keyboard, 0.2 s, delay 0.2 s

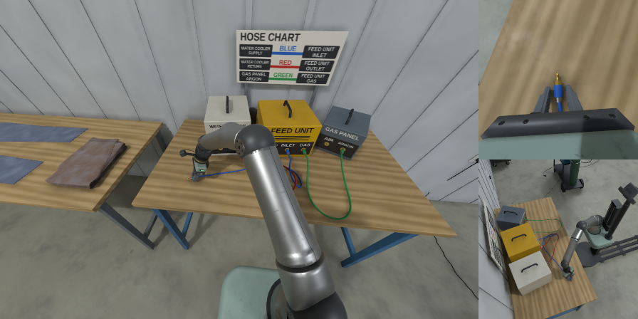R -234 657 524, -40 91 -13, -31 0 95, 30. Camera 1516, 0 71 70, 100 0 0

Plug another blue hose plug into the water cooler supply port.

> x30
